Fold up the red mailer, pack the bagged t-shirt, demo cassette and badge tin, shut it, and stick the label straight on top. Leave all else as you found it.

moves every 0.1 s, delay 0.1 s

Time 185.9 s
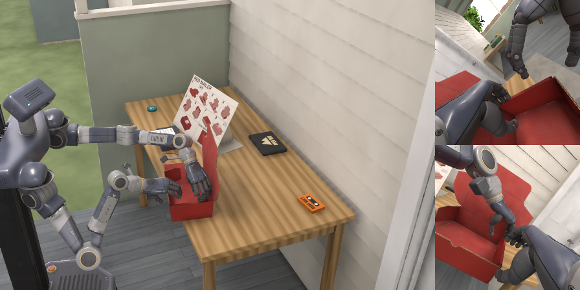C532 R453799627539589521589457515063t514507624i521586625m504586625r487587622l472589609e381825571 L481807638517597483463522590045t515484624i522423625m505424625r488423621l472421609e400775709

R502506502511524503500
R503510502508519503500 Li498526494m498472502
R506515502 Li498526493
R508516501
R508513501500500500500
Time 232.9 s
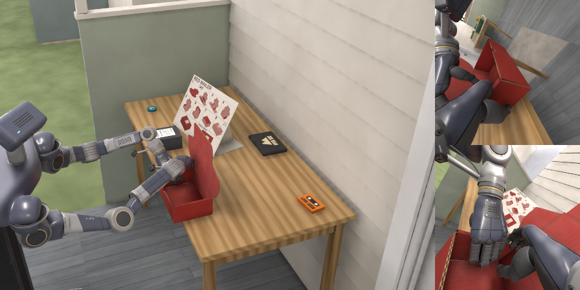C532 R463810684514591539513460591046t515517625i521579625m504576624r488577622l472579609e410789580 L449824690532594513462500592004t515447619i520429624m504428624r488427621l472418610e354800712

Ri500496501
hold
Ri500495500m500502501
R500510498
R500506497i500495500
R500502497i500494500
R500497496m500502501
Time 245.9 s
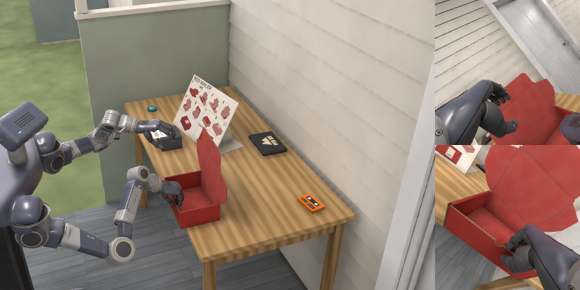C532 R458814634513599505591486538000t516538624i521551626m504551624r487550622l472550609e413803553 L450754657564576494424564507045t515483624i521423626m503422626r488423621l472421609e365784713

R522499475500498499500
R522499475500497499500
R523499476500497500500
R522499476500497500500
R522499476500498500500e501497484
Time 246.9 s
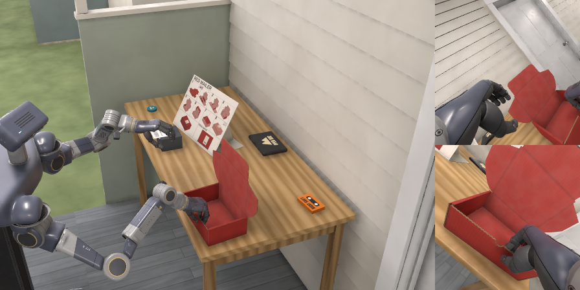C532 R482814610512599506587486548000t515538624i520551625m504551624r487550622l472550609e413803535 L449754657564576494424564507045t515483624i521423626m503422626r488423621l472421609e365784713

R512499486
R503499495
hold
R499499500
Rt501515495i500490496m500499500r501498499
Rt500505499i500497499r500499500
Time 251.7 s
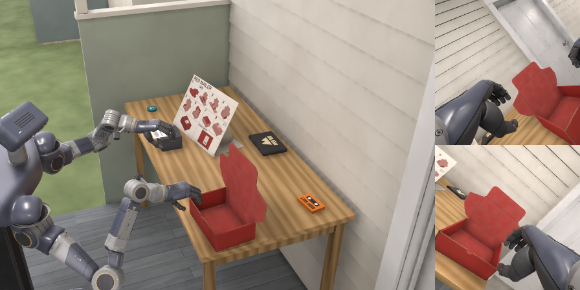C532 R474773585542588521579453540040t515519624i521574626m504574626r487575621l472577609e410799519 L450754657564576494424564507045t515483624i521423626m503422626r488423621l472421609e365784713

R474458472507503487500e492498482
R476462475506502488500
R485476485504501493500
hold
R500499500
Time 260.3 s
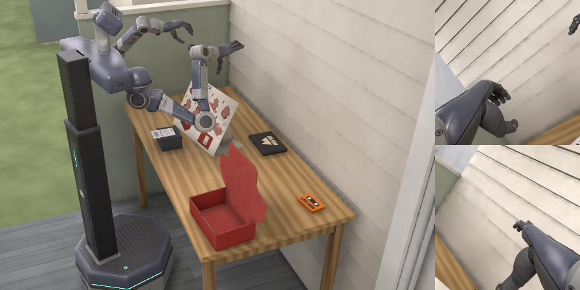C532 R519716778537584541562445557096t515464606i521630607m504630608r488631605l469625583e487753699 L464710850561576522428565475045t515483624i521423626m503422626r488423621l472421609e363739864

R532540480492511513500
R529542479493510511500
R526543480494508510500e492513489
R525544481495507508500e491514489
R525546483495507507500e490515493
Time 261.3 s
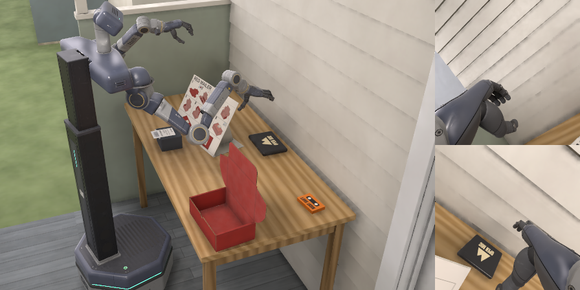C532 R549768760510599514590485541096t515464606i521630607m504630608r488631605l469625583e479766693 L464710849561576522428564475045t515483624i521423626m503422626r488423621l472421609e363739864

R523549499497504504500
R523549503497503503500e500502509
R523550506498504503500e503498512
R523548509498504503500
R523548512498503503500
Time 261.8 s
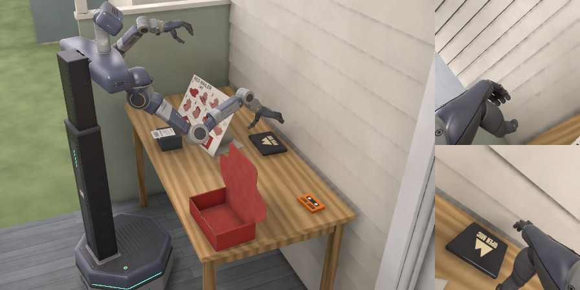C532 R561793760503600508593495535096t515464606i521630607m504630608r488631605l469625583e478768697 L464710849561576522428564475045t515483624i521423626m503422626r488423621l472421609e363739864

R524547515499503502500 L499500500
R519537513499502501500
R508517507
hold
hold
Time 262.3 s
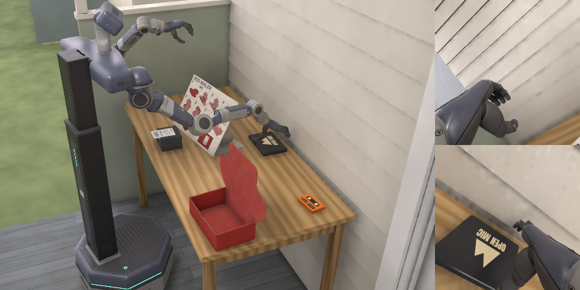C532 R571815766498600505595501532096t515464606i521630607m504630608r488631605l469625583e482763710 L464710850561577522428564475045t515483624i521423626m503422626r488423621l472421609e363739864

hold
hold
hold
R499498502
hold
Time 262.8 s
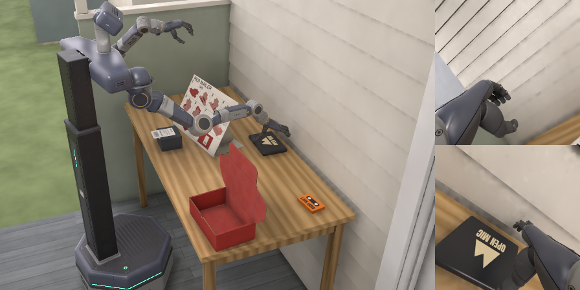C532 R571814766499600505595500531096t515464606i521630607m504630608r488631605l469625583e482764710 L464710850561576522428564475045t515483624i521423626m503422626r488423621l472421609e363739864

hold
hold
R500513501
R500527503
R499527502
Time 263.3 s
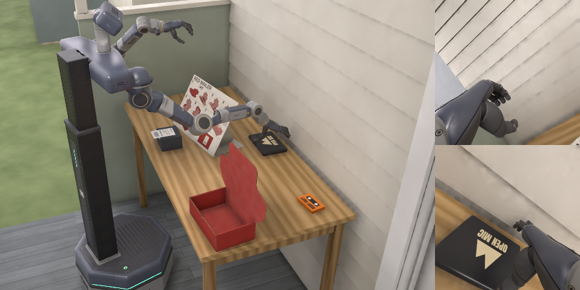C532 R571818767499600505595500532096t515464606i521630607m504630608r488631605l469625583e482763711 L464710850561576522428565475045t515483624i521423626m503422626r488423621l472421609e363739864

R499519500
R499516499
R498514500
R499508499
hold
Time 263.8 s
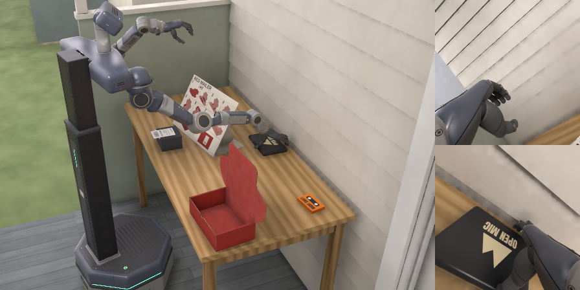C532 R572828767499600505595500532096t515463606i521630607m504630608r488631605l469625583e481764716 L464710850561576522428564475045t515483624i521423626m503422626r488423621l472421609e363739864

R499503499500500500500
hold
Rt501500500
Ri500495504m500496504r500496504l501497504
Ri500488510m500488510r500488510l503490511
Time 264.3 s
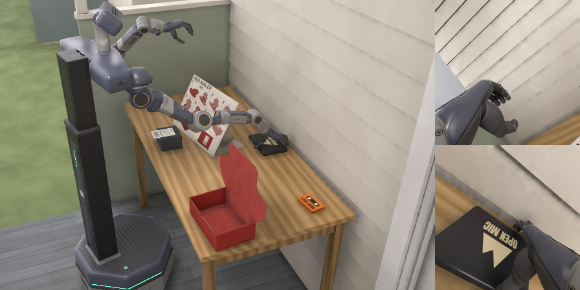C532 R572828767497600505595501532096t515463606i521630607m504630608r488631605l469625583e482762717 L464710850561576522428564475045t515483624i521423626m503422626r488423621l472421609e363739864

Ri500488510m500488510r500488510
Rt500504503i500501499m500501498r500496502l501497503
Rt500506505r500502498
Rt500510508i500496501m500500498r500498501l499500500
Rt500510508i500495503r500499500l500498501
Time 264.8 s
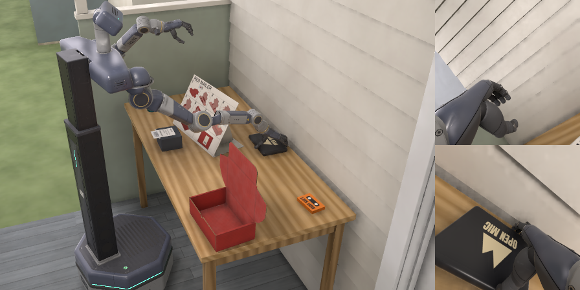C532 R572828767498600505595501532096t515464606i521625611m504626612r487623611l472617593e482763716 L464710850561576522428565475045t515483624i521423626m503422626r488423621l472421609e363739864

Rr500499501
R499504499i500497502m500499501r500498501
R499504496t500507504i500496502r500498501
R500504483t500506504r500497501
R501504469500500499500
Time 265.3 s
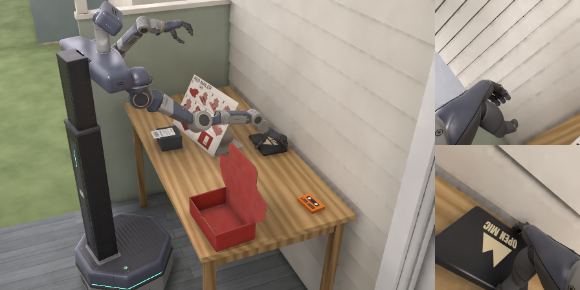C532 R572828766498600505595501532096t516466609i521624612m504623614r487623612l473612597e482763716 L464710850561576522428564475045t515483624i521423626m503422626r488423621l472421609e363739864

R501504461500499499500
R501504459t496506504
R501504460
R501504461500499499500t494504502i500495503m500498501r501498501e495507476
R501504461
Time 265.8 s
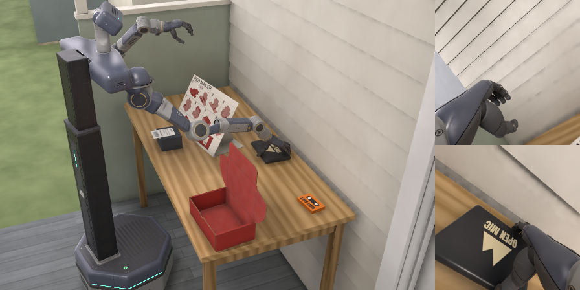C532 R573828749497600505595501532096t518468611i521625611m504624614r487623611l473612597e479768705 L464710850561576522428565475045t515483624i521423626m503422626r488423621l472421609e363739864

R497504462501499499500
R486504467
R475504472
R470504475500499499500t499504502i500494503r501496502
R469504476
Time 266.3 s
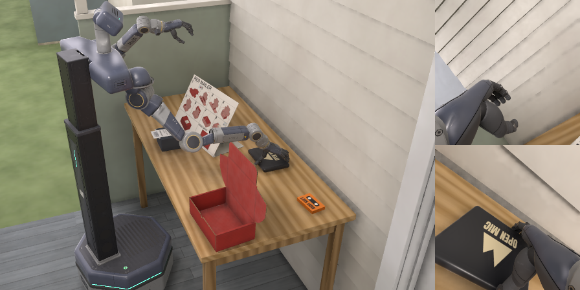C532 R567828730498600505594501533096t514467610i521625612m504624614r488624611l473612597e472774692 L464710850561576522428564475045t515483624i521423626m503422626r488423621l472421609e363739864

R469504476
R469504476
R469504476
R468504477e467516491
R467503479
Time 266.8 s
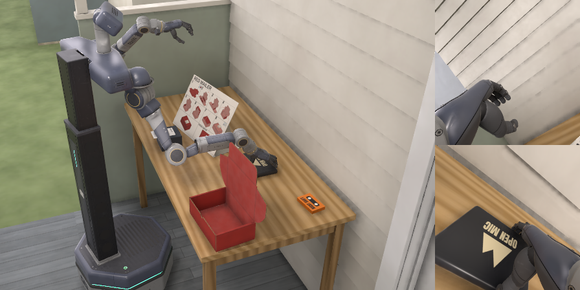C532 R553828719498600505594500534096t515465608i521624612m504623614r488623611l473612597e456785684 L464710850561576522428564475045t515483624i521423626m503422626r488423621l472421609e363739864

R467503482
R465503486
R463503489r500496502
R463503490
R463503491
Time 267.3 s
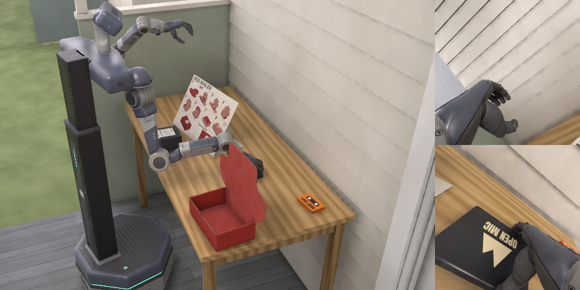C532 R535828711498600505594501534096t514465608i521624612m504623614r488623612l473612596e438793685 L464710850561576522428564475045t515483624i521423626m503422626r488423621l472421609e363739864

R463503491
R463503490
R462503490t500505504
R462503491500500499500
R463503493
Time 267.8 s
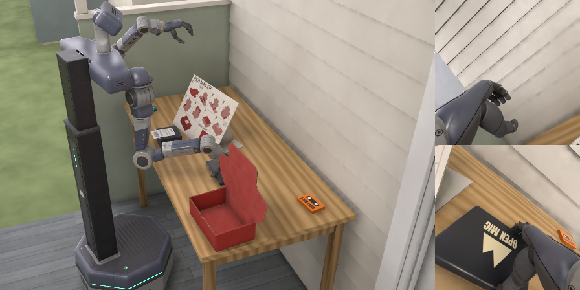C532 R513828705498600505594500534096t515466609i521624612m504623614r488623612l473613596e419798699 L464710850561576522428564475045t515483624i521423626m503422626r488423621l472421609e363739864

R463504495
R462504495
R461503495e474490537
R462503496e474489532
R462504496
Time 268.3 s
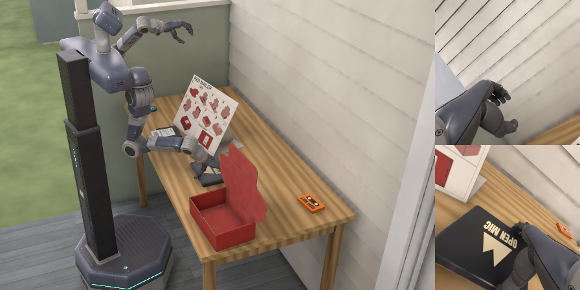C532 R496828703498600505594501534096t515467610i521624612m504624614r487623611l473613596e406796719 L464710850561576522428564475045t515483624i521423626m503422626r488423621l472421609e363739864

R461504495i500493504
R464503496
R477503497
hold
hold
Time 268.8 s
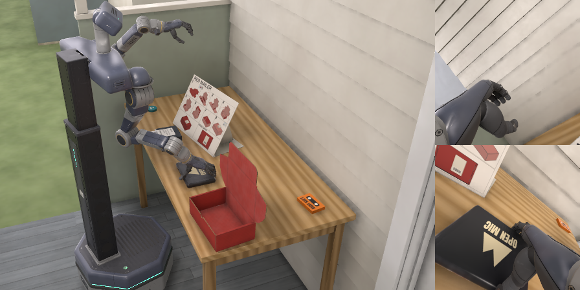C532 R478828702498600505594501534096t515467610i521624612m504624614r487623611l472613596e396789732 L464710850561576522428565475045t515483624i521423626m503422626r488423621l472421609e363739864

hold
Rt499502501i500497502m500499500r500498501l500501499
Rt499500500i500500501m500500501r499500500l500500501
Rt500499499i500501499m500502499r500502499l500502499
Rt500498497i500502497m500503497r500503498l500503497
Rt500497496i500503496m500504496r500504497l500504496
Ri500503497r500503497
Rt500499499m500502498
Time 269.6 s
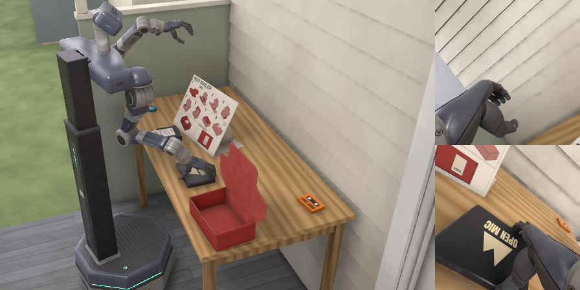C532 R478828702498600505594501534096t516464607i521627609m504626612r487626610l473614595e396789732 L464710850561576522428564475045t515483624i521423626m503422626r488423621l472421609e363739864

Rt500499499l500504497
hold
hold
R499490500
R499472500
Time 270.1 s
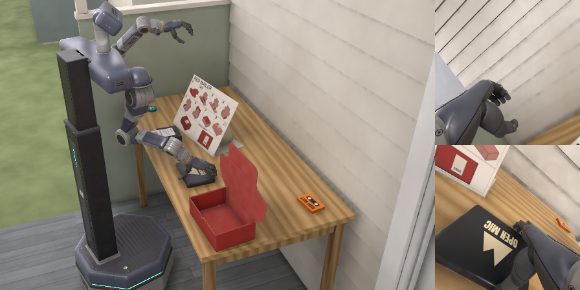C532 R478829702498600505594500534096t516463605i521629607m504629609r487629607l472617592e396789732 L464710850561576522428564475045t515483624i521423626m503422626r488423621l472421609e363739864

R500459499t500500501m500501499r500503497l501502498
R500455499l499507492e513509485
R499466499t500501501m500501499r500502498l498507492e513508487
R499485499
Rl499503496
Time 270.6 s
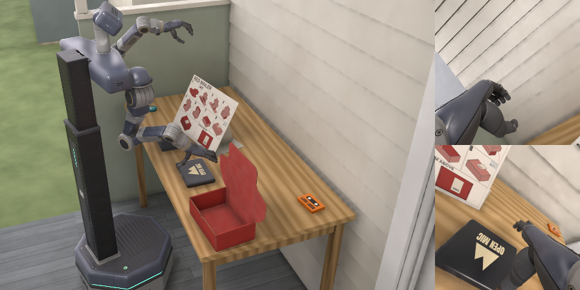C532 R478810702499600505594500534096t516463606i521629607m504630608r487631604l470622587e400792727 L464710850561576522428565475045t515483624i521423626m503422626r488423621l472421609e363739864

hold
R499500499
hold
hold
R500501497
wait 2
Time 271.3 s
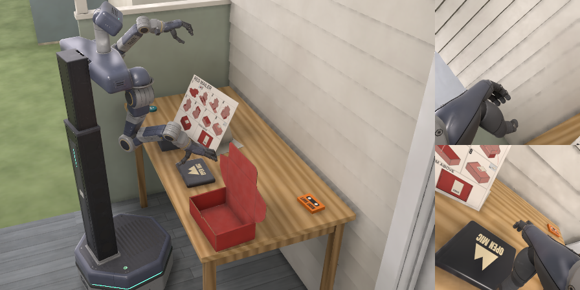C532 R478809702499600505594500534096t516464606i521629607m504630608r487631604l470624585e401793726 L464710850561576522428564475045t515483624i521423626m503422626r488423621l472421609e363739864

hold
R504482512502496498500 L498502501500501502500
R509464525503492496500 L495505504499503504500
R510458530503490494500 L492505504498503504500
R510458530504490494500 L490504503499503504500
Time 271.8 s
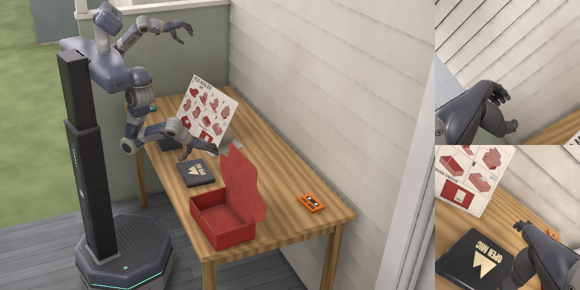C532 R480804705500600507593497538096t516464606i521629607m504630608r487631604l470624585e403795721 L463711850559578521426563475045t515483624i521423626m503422626r488423621l472421609e362739864

R509458529505489494500 L488502501499503504500
R509458529505489494500 L487501500499502504500
R509458529505488494500 L487500498499502504500
R508458528505488494500 L487500497499502503500
R508458527506488494500e554485460 L486499498500502503500
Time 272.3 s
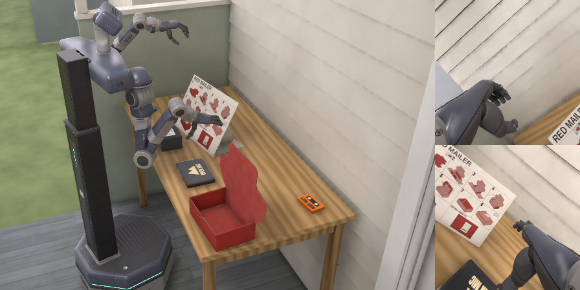C532 R486778724511598515580482557096t516464606i521629607m504630608r487631604l470624585e423798697 L457713851554583515420556478045t515483624i521423626m503422626r488423621l472421609e358739864

R507457527506488493500e555478466 L486499497500502503500
R507456526505489493500 L486498496499502503500
R507455525505490494500 L487498496499502503500
R506454524504491495500 L488498495499502503500e494493500
R506454523504492495500 L488497494499502503500e492494501
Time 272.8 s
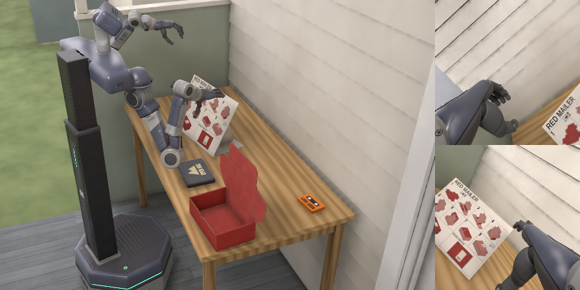C532 R491753740517595527563469571096t516464606i521629607m504630608r487631604l470624585e455784681 L449712850549586512416551481045t515483624i521423626m503422626r488423621l472421609e354738865

R506454523504493496500e545454493 L488496494499502503500
R506453523503494497500e541451495 L489496493499502503500
R506453522502495497500e536453506 L490496492499502503500
R506453522502495497500e531456514 L491496492499502503500
R506453522502496497500 L491496492499502503500
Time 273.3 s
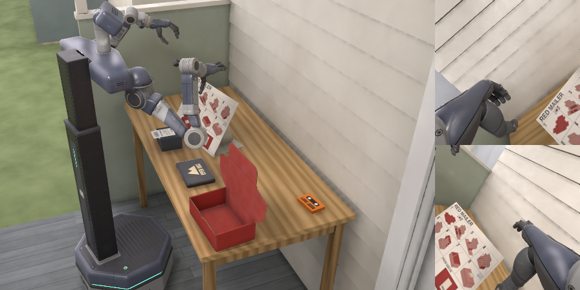C532 R495730752520592533552462576096t516464606i521629607m504630608r487631604l470624585e480758680 L444711847546589510413546483045t515483624i521423626m503422626r488423621l472421609e351734865

R505456520502497497500 L492496492500502503500
R502473512502498498500 L495497495
R500491503
hold
hold
